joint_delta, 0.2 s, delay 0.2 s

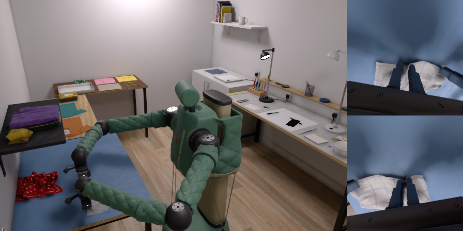R joints 79 29 -78 100 85 -85 70, 776 32 27, 2 24 -97, 0 -97 -24, 9. L joints 85 50 -86 103 100 -71 50, 789 175 29, 1 -40 -92, 0 -92 40, 16. Torso joints 468. Base. Camera 838 1439 1065, -38 -84 -40, -91 41 0

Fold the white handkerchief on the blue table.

R518496477496496474505539 L523488477502461455528522 B500500500
